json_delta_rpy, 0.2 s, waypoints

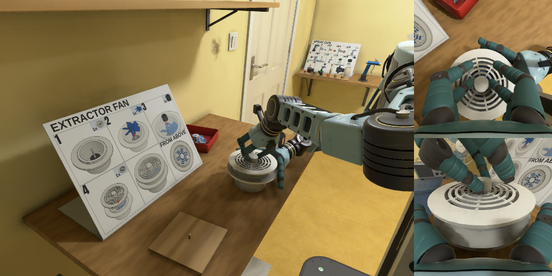R 404 222 44, 38 92 -11, 92 -39 1, 112, tips 18 -95 112, 19 95 113, -19 95 113, -19 -95 113. L 419 226 107, 44 -35 -83, -65 -76 -1, 31, tips 19 24 131, 19 -24 131, -19 -23 130, -19 17 129. Base. Camera 162 936 520, 46 -77 -45, -85 -52 2

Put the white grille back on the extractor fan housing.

{"right": {"position": {"x": 1.6, "y": 1.4, "z": -0.6}, "rotation": {"roll": -0.1, "pitch": 0.1, "yaw": 0.0}, "thumb": {"thumb_x": 0.2, "thumb_y": 0.1, "thumb_z": -0.6}, "index": {"index_x": 0.0, "index_y": -0.3, "index_z": 0.3}, "middle": {"middle_x": 0.0, "middle_y": 1.0, "middle_z": -0.7}, "ring": {"ring_x": 0.0, "ring_y": 0.1, "ring_z": 0.1}}, "left": {"position": {"x": 1.3, "y": 1.1, "z": 1.6}, "rotation": {"roll": -0.8, "pitch": 0.5, "yaw": 0.0}, "index": {"index_x": 0.0, "index_y": 0.4, "index_z": 0.0}, "middle": {"middle_x": 0.0, "middle_y": 19.2, "middle_z": -5.6}, "ring": {"ring_x": 0.0, "ring_y": -17.4, "ring_z": -7.3}}, "base": {"forward": -0.1, "left": 0.1, "turn_left": 0.0}}
